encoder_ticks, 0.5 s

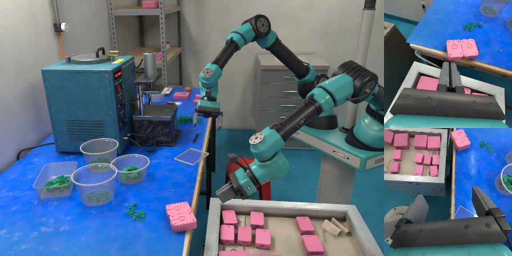R joints -6 42 88 44 30 75, 721 -104 202, 40 65 -65, 91 -39 17, 94. L joints 7 56 65 61 11 81, 877 283 120, 80 -26 -53, -37 -92 -11, 3. Camera 1346 1050 710, -40 -84 -37, -90 44 -2
1983,2528,3045,2543,2390,2906,94,2131,2687,2791,2745,2171,2971,3

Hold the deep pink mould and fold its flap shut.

1989,2740,2770,2660,2472,2900,94,2137,2809,2615,2766,2161,3063,0
